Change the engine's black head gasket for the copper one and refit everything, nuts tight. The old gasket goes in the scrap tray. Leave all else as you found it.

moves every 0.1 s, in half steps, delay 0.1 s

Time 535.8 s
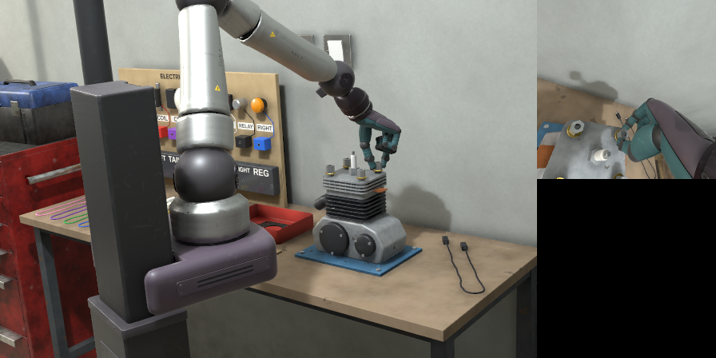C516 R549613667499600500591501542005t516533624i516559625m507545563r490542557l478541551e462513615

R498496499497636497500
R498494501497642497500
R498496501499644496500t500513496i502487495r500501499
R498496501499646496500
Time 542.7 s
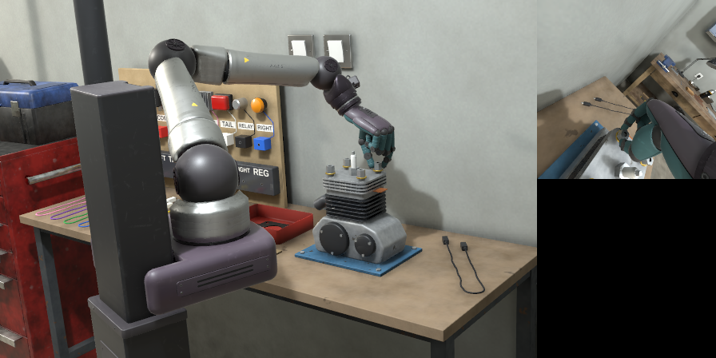C516 R549613667500600500588500452004t511533624i519559625m507545563r490543556l478542551e441546647

Rt500497500i500503500
Rt500495500i500504500
Rt503492500i499508500m500499505r500500503l500499501
Rt503494501i497508500m500499506r500499504l501498505
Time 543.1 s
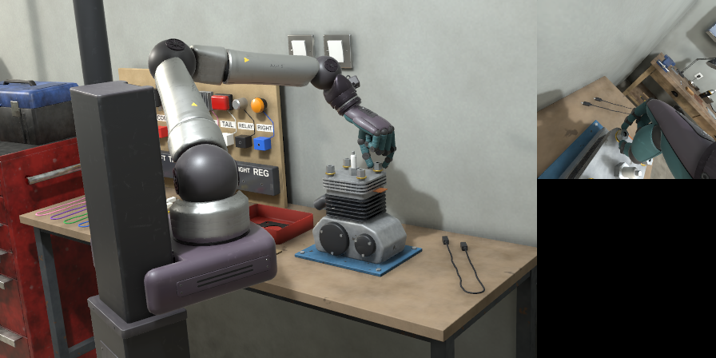C516 R549613667500600500588500452010t510529624i519563625m507545563r490543556l478542551e441546647

Rt503497501i497504500m500500506r500498507l500498504
R499498496t502499500i498501500m499500506r500499504l501498506
R499480496t502500500m499499505r500500503
R499460496t501495500i499505500r500500502l501500504
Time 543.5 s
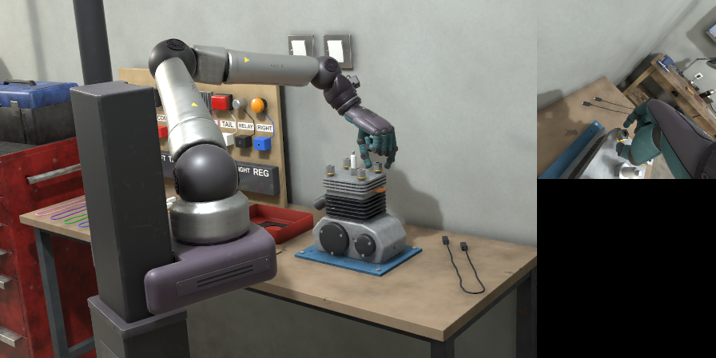C516 R549613667500600500588500452017t514525624i516569625m506544571r490541562l478539557e441546647

R497430495t501493500i500507500m500500502r500500502l500500502
R491408490t500495500i499505500
R471396477t500486500i500514500m500500501r500499501
R446396459t500476500i500524500r500499501
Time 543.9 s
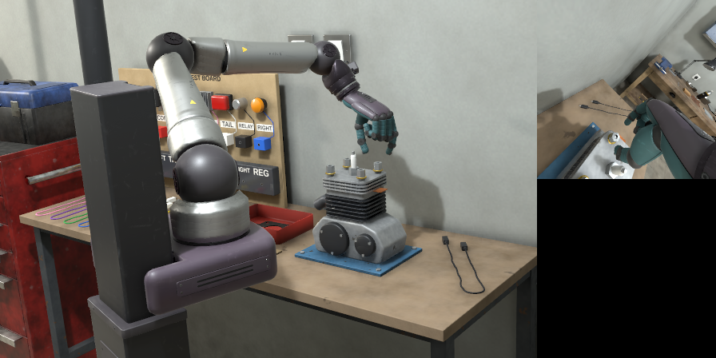C516 R548602666500600500588500452026t515519624i515575625m506544574r490541565l478539559e441543644

R420410439t500471499i500527499
R403424424i500519498
R395436418r500500501e403466414
R395444418e404476412
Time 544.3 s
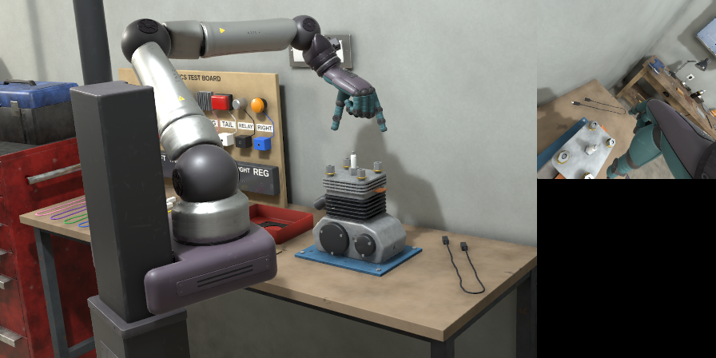C516 R536588657501600500588500453070t515489623i515605624m506544574r490540565l478539559e431534634

R409454429e417488423
R429464442
R455476462
hold
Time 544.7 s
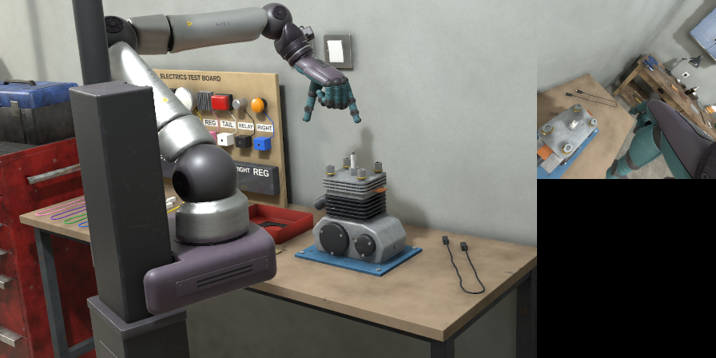C516 R522581647501600501588500452071t515488623i515605624m506544574r490540566l478539559e416531621

hold
hold
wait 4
R502500499
hold
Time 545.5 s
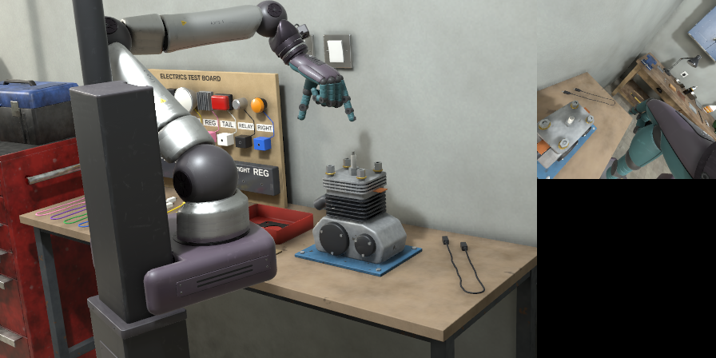C516 R520580646500600500588500452071t515488623i515605624m506544574r490540566l478539559e414531618

hold
hold
hold
hold
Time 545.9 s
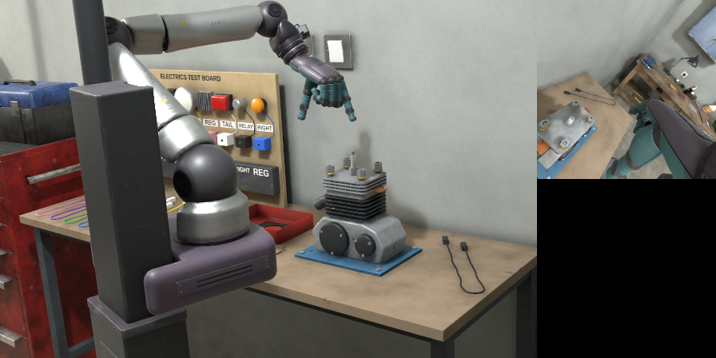C516 R520580646500600500588500452071t515488623i515605624m506544574r490540566l478539559e414531619

hold
hold
hold
hold
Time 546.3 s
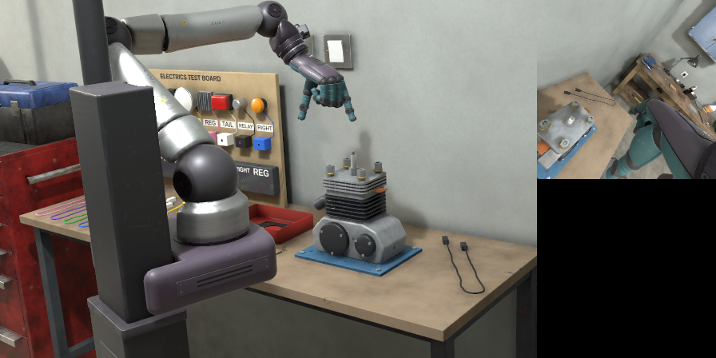C516 R520580646500600500588500452071t515488623i515605624m506544574r490540566l478539559e414531619

hold
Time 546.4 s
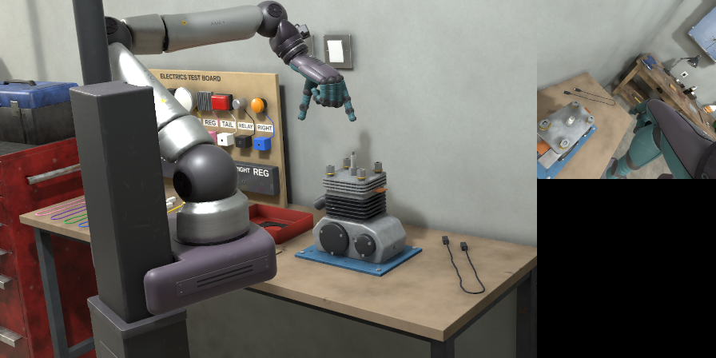C516 R520580646500600500588500452071t515488623i515605624m506544574r490540566l478539559e414531619

hold
hold
hold
hold
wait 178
done
